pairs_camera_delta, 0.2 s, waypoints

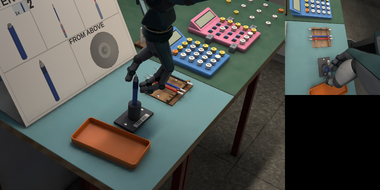R -12 -32 1015, -64 63 43, 76 45 48, 26, tips 15 26 124, 22 67 125, 4 68 125. Camera 735, 5 -77 -63

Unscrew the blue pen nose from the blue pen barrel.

position x=+0 y=+1 z=+0 rotation rx=-1.3 ry=+13.7 rz=+10.8 grip=-1 thumb thumb_x=+0 thumb_y=+1 thumb_z=+0 index index_x=+0 index_y=+0 index_z=+0 middle middle_x=+0 middle_y=+0 middle_z=+0
